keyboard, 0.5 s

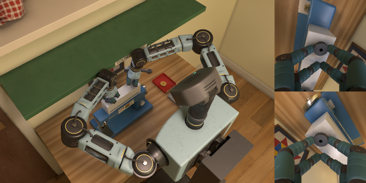R -32 1073 838, -19 98 12, 2 13 -99, 21, tips 18 -17 131, 19 20 130, -19 6 127, -19 -6 127. L -143 1074 732, -5 98 19, -83 -14 54, 22, tips 19 20 131, 19 -18 130, -19 -6 127, -19 6 127. Base. Camera 1349, 0 81 58, 100 0 0

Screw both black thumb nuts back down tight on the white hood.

R> d15 r1 w13 k7 e61 j7 x15 L> d4 f2 s17 k6 e61 j8 x15 thumb 0 0 -1
